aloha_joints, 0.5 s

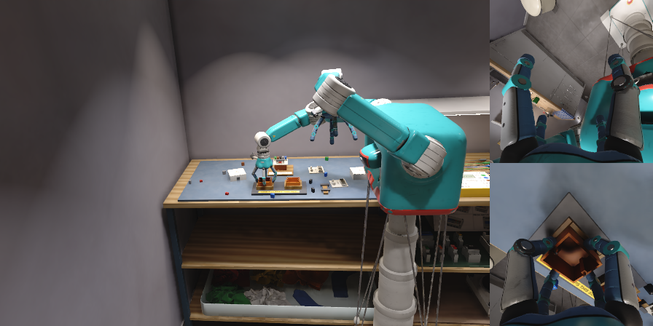R joints 71 53 -89 59 -81 68 19, 560 -395 60, 0 0 -100, -100 0 0, 62, tips 0 -37 123, 32 0 123, 0 38 123, -33 0 123. L joints 125 27 -74 100 -50 115 9, 272 60 425, 1 50 -87, -1 -87 -50, 126, tips 0 73 123, 73 0 123, 0 -73 123, -73 0 123. Torso joints 535. Base. Camera 406 1368 864, 13 -92 -37, -99 -11 -7
[2.180, 0.470, -1.295, 1.738, -0.874, 2.009, 0.163, 1.00, 0.000, 0.073, 0.123, 0.073, 0.000, 0.123, 0.000, -0.073, 0.123, -0.073, 0.000, 0.123, 1.247, 0.923, -1.546, 1.031, -1.418, 1.181, 0.326, 0.49, 0.000, -0.037, 0.123, 0.032, 0.000, 0.123, 0.000, 0.038, 0.123, -0.033, 0.000, 0.123, 0.535, 0.000, 0.000, 0.000]

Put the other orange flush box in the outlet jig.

[2.180, 0.470, -1.295, 1.737, -0.874, 2.010, 0.162, 1.00, 0.000, 0.073, 0.123, 0.073, 0.000, 0.123, 0.000, -0.073, 0.123, -0.073, 0.000, 0.123, 1.240, 0.916, -1.546, 1.021, -1.419, 1.175, 0.320, 0.52, 0.000, -0.040, 0.123, 0.034, 0.000, 0.123, 0.000, 0.040, 0.123, -0.035, 0.000, 0.123, 0.535, 0.000, 0.000, 0.000]
